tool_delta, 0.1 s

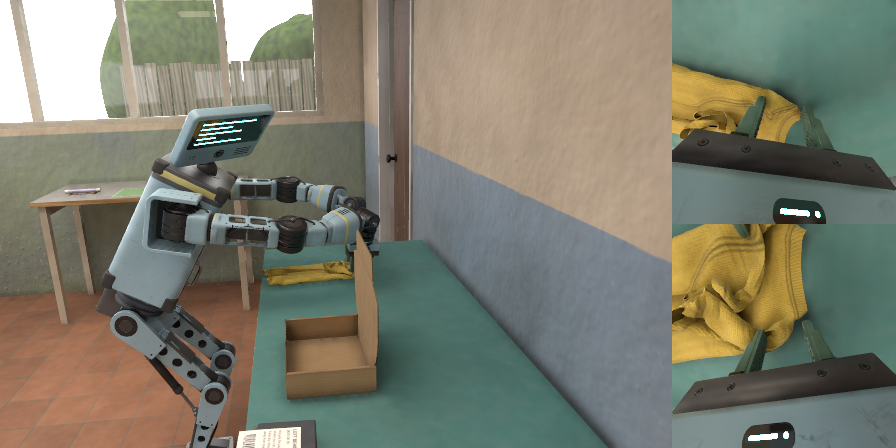R 65 670 1752, -12 97 21, 98 7 21, 50. L 54 670 1877, -2 97 -24, 98 7 19, 50. Base. Camera 693, -1 27 96, 100 3 0

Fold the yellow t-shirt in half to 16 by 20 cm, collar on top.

R499500504500500500500 L501500504500500500500 B500500500
